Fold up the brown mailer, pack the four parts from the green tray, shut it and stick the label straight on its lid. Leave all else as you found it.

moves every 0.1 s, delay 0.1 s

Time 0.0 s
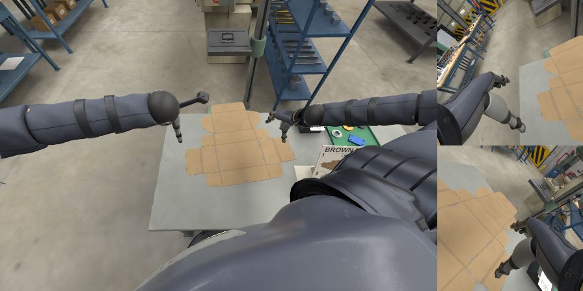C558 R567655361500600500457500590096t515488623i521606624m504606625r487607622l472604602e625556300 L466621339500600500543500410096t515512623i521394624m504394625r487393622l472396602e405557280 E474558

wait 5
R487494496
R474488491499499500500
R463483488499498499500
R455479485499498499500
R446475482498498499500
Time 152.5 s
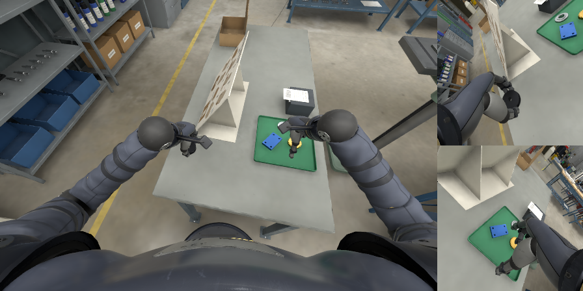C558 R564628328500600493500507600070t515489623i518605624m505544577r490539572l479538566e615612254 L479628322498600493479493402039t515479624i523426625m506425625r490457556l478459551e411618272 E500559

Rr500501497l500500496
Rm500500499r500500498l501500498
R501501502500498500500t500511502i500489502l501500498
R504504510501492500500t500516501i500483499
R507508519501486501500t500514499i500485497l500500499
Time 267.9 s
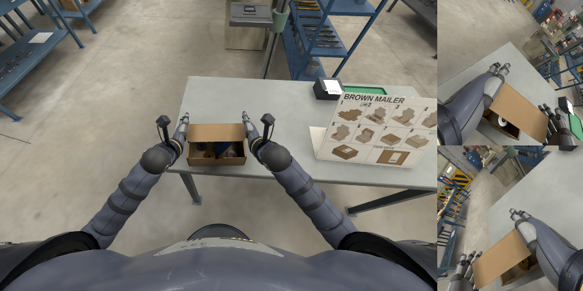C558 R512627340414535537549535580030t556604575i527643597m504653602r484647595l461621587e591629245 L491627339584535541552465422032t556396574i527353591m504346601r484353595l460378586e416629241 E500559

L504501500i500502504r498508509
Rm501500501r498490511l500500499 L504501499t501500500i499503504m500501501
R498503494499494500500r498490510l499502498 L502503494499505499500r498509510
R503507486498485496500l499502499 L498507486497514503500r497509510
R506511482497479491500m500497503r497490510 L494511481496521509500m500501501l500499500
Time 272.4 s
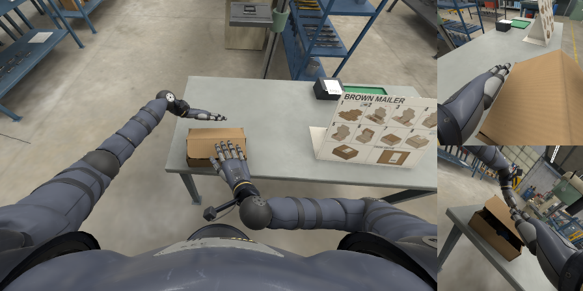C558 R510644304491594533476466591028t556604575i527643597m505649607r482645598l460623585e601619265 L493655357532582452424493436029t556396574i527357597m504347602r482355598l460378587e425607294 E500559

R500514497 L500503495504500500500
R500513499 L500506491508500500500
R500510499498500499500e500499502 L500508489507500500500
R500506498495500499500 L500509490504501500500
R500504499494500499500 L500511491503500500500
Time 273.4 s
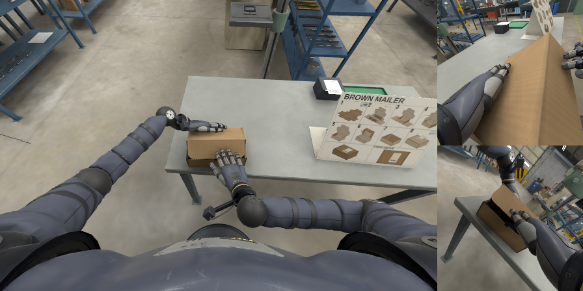C558 R511653303494597523475476594029t556604575i527643597m504652604r482645598l460623585e601619265 L493664350532589467424504435030t556396574i527355595m504347602r482355598l460378587e419614284 E500559

R500507503m500503495 L500505499504501500500i500502503
R500507504m500503494 L500505500504501501500
R501507505m500503494 L500504499504500501500i500503504
R501507505m501504493 L500504499503500501500t499501501i500502502
R500506505m500504492 L500505499503501501500
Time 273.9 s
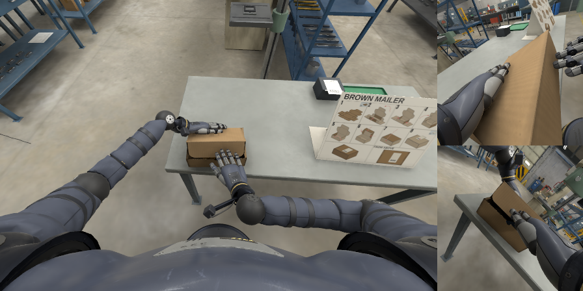C558 R511656305494597523475476594030t556604575i527643597m505653602r482645598l460623585e601619265 L493665350533591474424509435029t555395573i527355595m504347602r482355598l460378587e418616282 E500559

R500506506 L500505499503501501500t500501502
R499505507m500504492 L500505499502501501500t499501502i499503503
R499504507m500503493 L500505499502501501500i499504504
R500503507m500502495 L500505499503501501500t500501502
R500502506m500502497 L500506498
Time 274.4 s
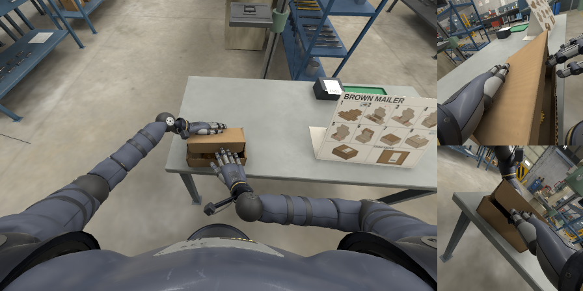C558 R511659307494597523475476594031t556604575i527643597m505655595r482645598l460623585e601619265 L493665351533592479424513436029t554395574i526357597m504347602r482355598l460378587e417616280 E500559

R500501505m500502499 Li500503504
Rm499502500 Lt501502502i501503503
Li501503504
Rm500501500 L499505498500501502500t502502502
Rm500501500 Lt501501502
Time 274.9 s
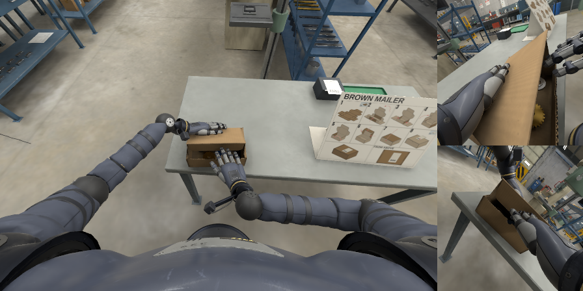C558 R511659308494597523475476594031t556604575i527643597m505655597r482645598l460623585e601619265 L493666351533592480424513437029t554396574i527356597m504347602r482355598l460378587e417616280 E500559

Rm500501500 L500505498t500501502
Rm499500500 Lt502502502
R500502502m499500500 L500506499501501501500i501503503
R500504502m499500500 L499507499503500501500
R500506500m499500501 L499507499505501502500
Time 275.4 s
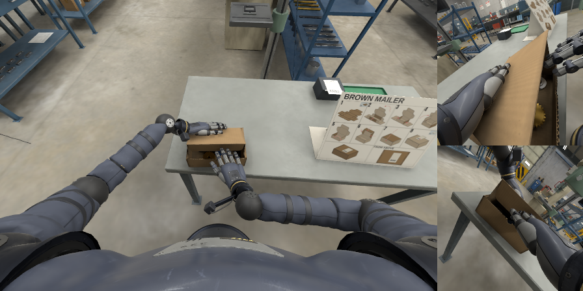C558 R511660307494597523475476594030t556604575i527643597m505654600r482645598l460623585e601619265 L493666351533593483424516436029t556396575i527357597m504347602r482355598l460378586e417617279 E500559

R500508497m499499502 L499508499507501502500
R500508496m499500501e500500500 L499509500508501502500
R500507495m499500501 L499509500509501502500i499502503
R500505494m499501499 L499509500509501502500
R500504493m499503497 L499510500509500502500i499502502
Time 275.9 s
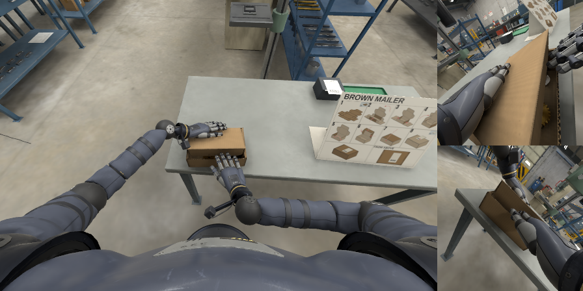C558 R511664304494597523475477594029t556604575i527643597m505651605r482645598l460623585e601619263 L493668352532595498424525440029t556396574i527357597m504347602r482355598l460378586e416619275 E500559

R500502493m499503497 L499510501509501502500i499504504
R500500492m499503496 L499510502510502503500i499504503
R502499489m499503496 L498510503511501504500i499502502
R504500484 L498510503512501505500i499502501
R509501483m501500500 L498510503513501505500i499502502
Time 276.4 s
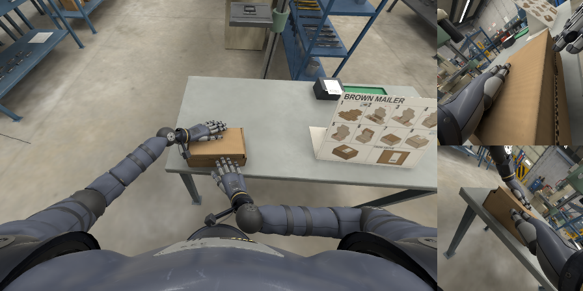C558 R512665298494597522475477594030t556604575i527643597m504654601r482645598l460623585e602620259 L493671355529594517422534447030t556396574i527357596m504347602r482355598l460378586e416621271 E500559

R513500484 L498509504513501504500
R515500488 L498509504512501504500i499501502
R515500493e514491497 L497508504510500505500i499502503
R513501496 L497508504508500505500t500501502i499503503
R509500499 L498507504507500504500
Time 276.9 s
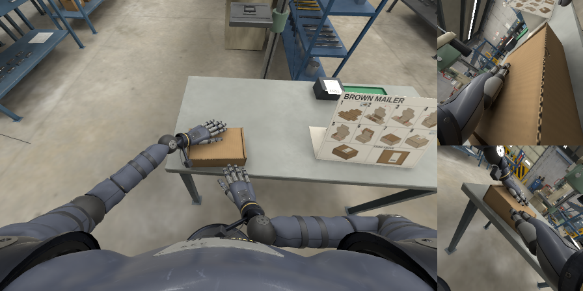C558 R519664293494597523475477594030t556604575i527643597m505654602r482645598l460623585e610616256 L492672358525590536420541456029t556396573i527356596m504347602r482355598l460378586e416622268 E500559

R505500500 L498508502504500503500
Li499503504
L499504500495500501500t501503504i500504504
L500498497488499499500i500503504
L501489496485499497500t501503504i500502503
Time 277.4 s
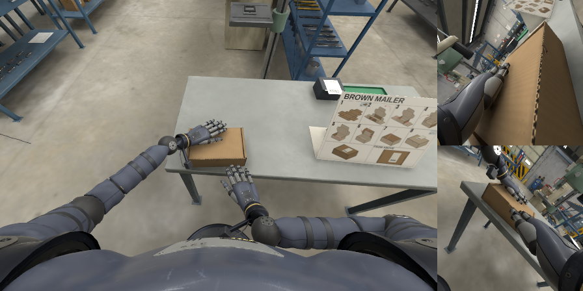C558 R520664292494597522475477594030t556604575i527643597m505654602r482645598l460623585e611615255 L492672357527591533421540454030t555397575i526358598m504347602r482355598l460377586e415622268 E500559

L501480496484499496500t501501501i500502503
L491475497488499496500t500499499i500499499
L477475499t500498498i501498497
L478484499
L490493500
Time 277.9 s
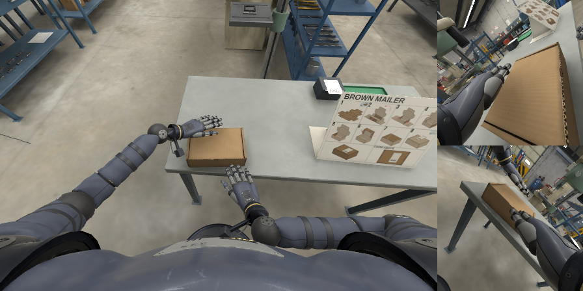C558 R520664292494597522475477594030t556604575i527643597m505654602r482645598l460623585e611615255 L486661355531593518423536447029t556396575i527357598m504347602r482355598l460377586e409618269 E500559

Li500499499l500499498
hold
hold
hold
R508494497 L499489500l499498498
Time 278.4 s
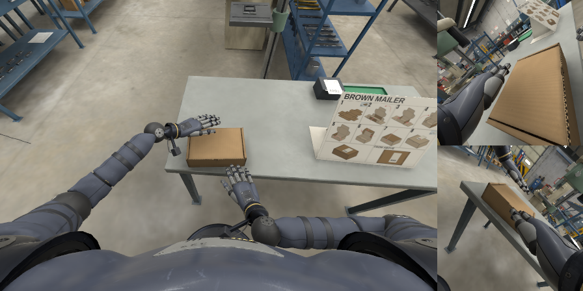C558 R520664292494597522475477594030t556604575i527643597m505654602r482645598l460623585e611615255 L486660355531593518423536447030t556396575i527356597m504347602r482355598l461379587e408618269 E500559

R518488497499501500500 L496478499500501501500
R523490506498502499500 L488477497500504504500
R523494518497503499500 L478483494500507508500l500498498
R526494529495505499500 L466487493500511511500
R530491537494507499500e518474516 L456489491499514514500
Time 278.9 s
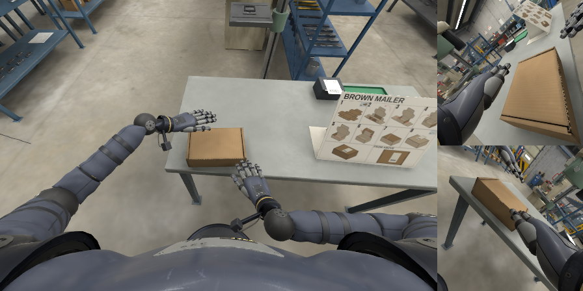C558 R532660299496598517479482596030t556604575i527643597m505654602r482645598l460623585e620607256 L476651352522596515415527455030t556396575i527356597m504347602r482355598l460376584e400611271 E500559

R536485541493508499500 L449488488499516516500
R541479541492508499500 L444486486499518518500
R542475538491508499500 L442485485499519519500
R541475534492507499500 L441485484499520520500
R535479530492506499500 L440486484499520520500
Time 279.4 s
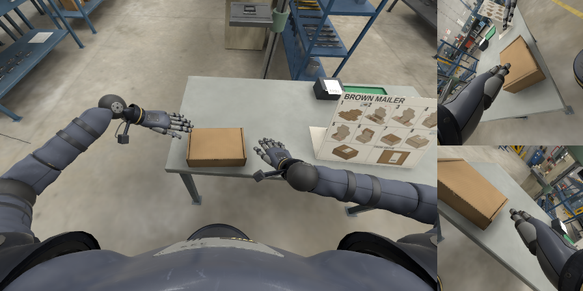C558 R554649319500600503493497600030t556604575i527643597m505654602r482645598l460623585e630588262 L445643345493599512401494487030t556396575i527356597m504347602r482355598l460376584e385595270 E500559

R528484527493505499500 L440486485499519519500
R521488521494504500500 L440487485499519519500
R515492515496503500500 L440487484499519520500
R508496508 L442487484499518520500
L445487485499518518500
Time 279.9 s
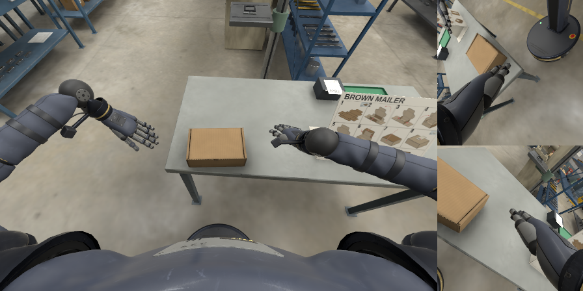C558 R565643329500600493500507600030t556604575i527643597m505654602r482645598l460623585e633582264 L411636336463591520411459521030t556396575i527356597m504347602r482355598l460376584e376581265 E500559

R500500500500500500500 L452490487499516516500
L460492489499512513500
L470494492500509510500
L479495495500507507500
L489497497
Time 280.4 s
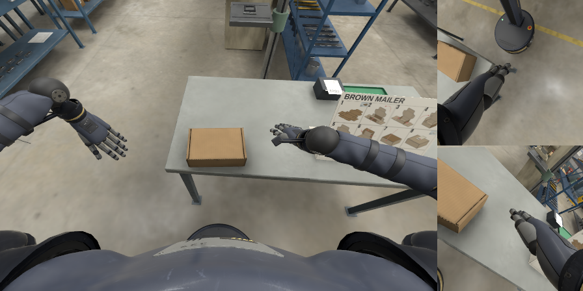C558 R565643329500600493500507600030t556604575i527643597m505654602r482645598l460623585e633582264 L391631331450581529429442540030t556396575i527356597m504347602r482355598l460376584e371573259 E500559

hold
L500500500500500501500
hold
hold
hold
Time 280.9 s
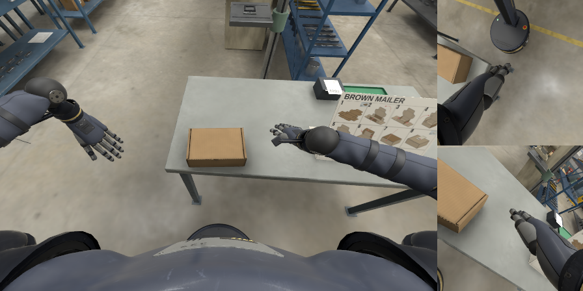C558 R565643329500600493500507600030t556604575i527643597m505654602r482645598l460623585e633582264 L390631331449581529430441541030t556396575i527356597m504347602r482355598l460376584e371573258 E500559

Lt510508504i500505505m501502502r500501501
Lt523533520i499513513m501513511r501525518l501509508
Lt514562538i498527522m502525518r504571519l506544520
Lt480585544i498528520m502536518r507597485l515576500
Lt441585530i498519512m501534512r506574450l516572467
Lt450556512i499513506m500521505l505538457
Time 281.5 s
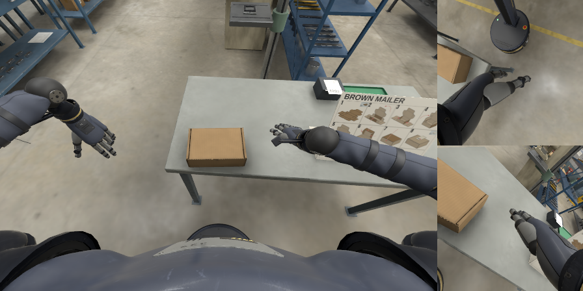C558 R565643329500600493500507600030t556604575i527643597m505654602r482645598l460623585e633582264 L390631331449581529430441540073t562470620i525385620m506379622r488445604l473440598e371573258 E500559

Lt467529499i499507503l505509473
Lr500500494l504499491
Lt493504499l502499497
B499500497
Lr500500499l501500499 B495500490
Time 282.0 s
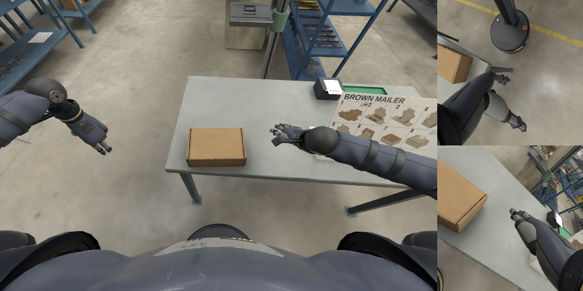C558 R565643329500600493500507600030t556604575i527643597m505654602r482645598l460623585e633582264 L390631331449581529430441540096t516512623i524394624m506393625r490460567l478461560e371573258 E500559

B490500478
R501499498 L501499499 B485500466
R502499497 B480501455
L502499499 B476501446
B472502439
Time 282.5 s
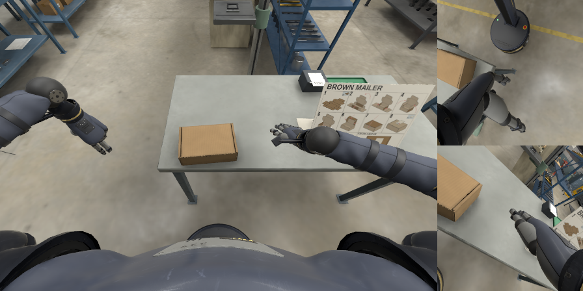C558 R565643329500600493500507600030t556604575i527643597m505654602r482645598l460623585e634581259 L390631331449581529430441541096t515512623i524394624m506393625r490460566l479461560e372573260 E500559

R500500499 B469502433
R500500499500501500500 B467502428
R500499499 L500499499 B466502425
R500499499 B465503423
B465503423
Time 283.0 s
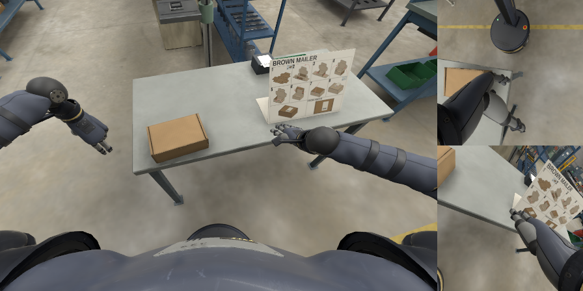C558 R565643329500600493501507600030t556604575i527643597m505654602r482645598l460623585e634581258 L390631331449581529430441541096t515512623i524394624m506393625r490460566l479461560e372573261 E500559

L500500500 B466502426
B467502431
B470502435
B474502442
B478501452
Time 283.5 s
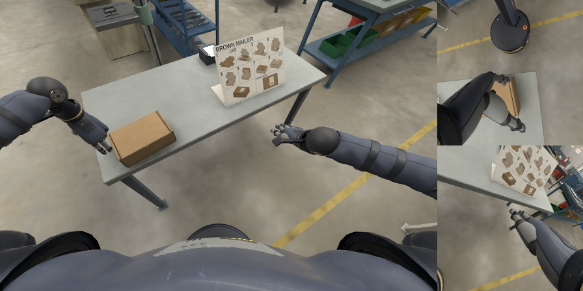C558 R565643329500600493501507600030t556604575i527643597m505654602r482645598l460623585e634581260 L390631332449581529430441540096t515512623i524394624m506393625r490460566l479461560e372573261 E500559

R499501502 L499501501 B482501462
L498501500 B487501472
B492501482
R498500502500499500500e500497503 L498500500
R499500502 B504500498
